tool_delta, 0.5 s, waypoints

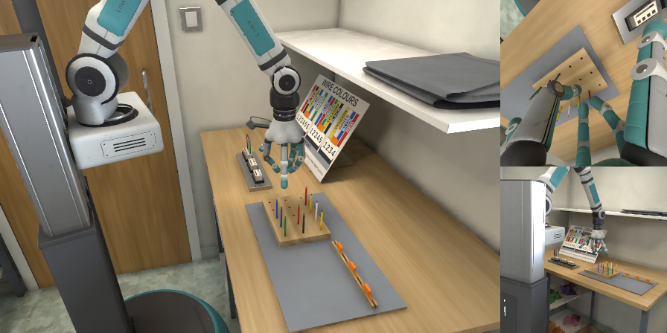R 77 474 861, 0 100 1, 97 0 23, 22, tips 0 -19 147, 111 -36 131, 11 15 147, -11 15 147, -112 -36 129. Base. Camera 630, -2 48 88, 100 4 0

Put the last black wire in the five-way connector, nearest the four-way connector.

R371509515500500503501i503499498m500500500r500500500l500500500
